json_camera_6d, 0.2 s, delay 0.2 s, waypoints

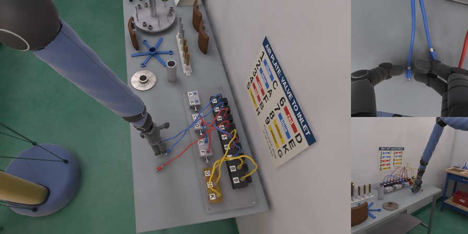R -77 124 1095, 20 42 89, 28 84 -46, 20, tips 0 -22 159, 15 21 160, -15 20 160. Base. Camera 1041, -1 -47 -88
{"arm": {"position": [-0.077, 0.124, 1.095], "rotation": [0.940, -0.338, -0.049, 0.280, 0.844, -0.457], "gripper": 0.020, "thumb": [0.000, -0.022, 0.159], "index": [0.015, 0.021, 0.160], "middle": [-0.015, 0.020, 0.160]}, "base": [0.000, 0.000, 0.000]}

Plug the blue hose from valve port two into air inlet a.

{"arm": {"position": [-0.076, 0.128, 1.103], "rotation": [0.938, -0.344, -0.050, 0.285, 0.843, -0.457], "gripper": 0.020, "thumb": [0.000, -0.023, 0.159], "index": [0.015, 0.021, 0.160], "middle": [-0.015, 0.021, 0.160]}, "base": [0.000, 0.000, -0.001]}
